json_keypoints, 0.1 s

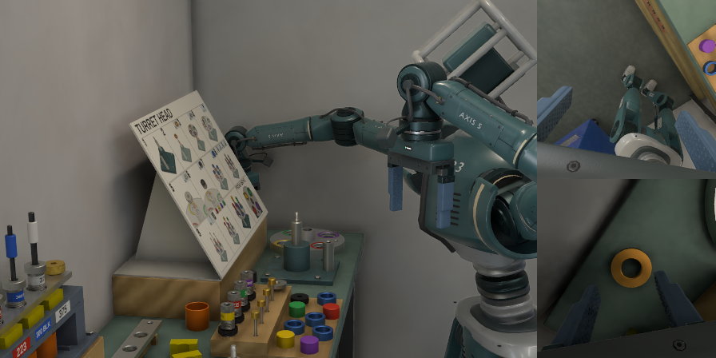R 440 -637 1037, -7 -5 -100, -49 87 -1, 59. L 279 320 1293, -1 0 -100, 34 -94 0, 110. Base. Camera 733 1619 1670, -15 -96 -23, -99 16 -1
{"right": {"points": [448.8, -631.2, 1156.2, 459.4, -671.5, 1037.0, 420.7, -603.0, 1036.4]}, "left": {"points": [279.9, 319.3, 1413.4, 301.4, 258.4, 1293.2, 257.3, 380.7, 1293.7]}, "base": [0.0, 0.0, 0.000]}

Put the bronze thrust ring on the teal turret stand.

{"right": {"points": [449.5, -630.9, 1149.7, 460.4, -671.1, 1030.4, 421.6, -602.7, 1029.8]}, "left": {"points": [280.2, 319.2, 1413.3, 301.6, 258.3, 1293.0, 257.5, 380.6, 1293.6]}, "base": [-0.2, -0.1, 0.000]}
